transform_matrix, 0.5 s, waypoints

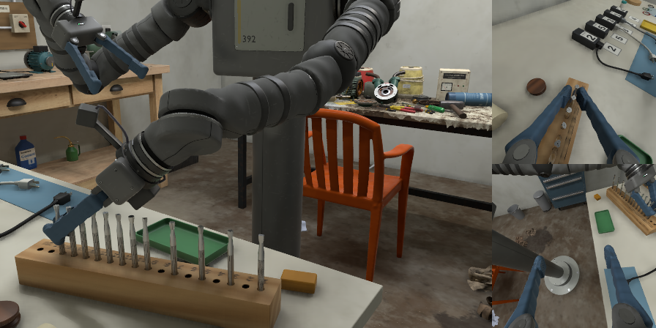R 386 -239 252, 5 75 -66, 98 -16 -12, 124. L 746 -91 86, 21 -75 -63, -96 -27 0, 11. Camera 1197 368 367, -89 -35 -30, -36 93 0
right matrix: 0.194 0.980 0.046 0.386 0.645 -0.163 0.747 -0.239 0.739 -0.115 -0.664 0.252; gripper: 0.124
left matrix: 0.172 -0.963 0.206 0.746 -0.606 -0.268 -0.749 -0.091 0.777 0.004 -0.629 0.086; gripper: 0.011

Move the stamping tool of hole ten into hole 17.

left matrix: 0.155 -0.968 0.196 0.745 -0.591 -0.250 -0.767 -0.086 0.792 0.003 -0.611 0.140; gripper: 0.024
